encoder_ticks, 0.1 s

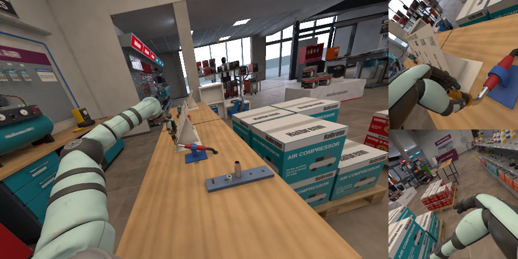R joints 21 105 59 144 -127 108 -62, 384 -243 340, 73 58 -36, 57 -81 -14, 81, tips 13 -10 103, 18 89 104, 3 90 105. L joints 110 107 -89 69 115 -77 40, 522 647 183, -1 -1 -100, -86 -50 1, 18, tips 14 -26 104, 20 -57 105, 4 -57 105. Torso joints 144. Base. Head 47 12. Camera 201 69 439, 59 72 -37, 71 -68 -19
2289,3238,2717,3688,599,3273,1346,81,13,-10,103,18,89,104,3,90,105,3299,3264,1035,2838,3357,1170,2500,18,14,-26,104,20,-57,105,4,-57,105,144,0,0,2048,2585,2182

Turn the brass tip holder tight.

2289,3238,2717,3687,599,3273,1346,81,13,-10,103,18,89,104,3,90,105,3309,3232,1039,2884,3223,1024,2928,17,14,-26,104,20,-57,105,4,-54,104,144,0,0,2048,2585,2182
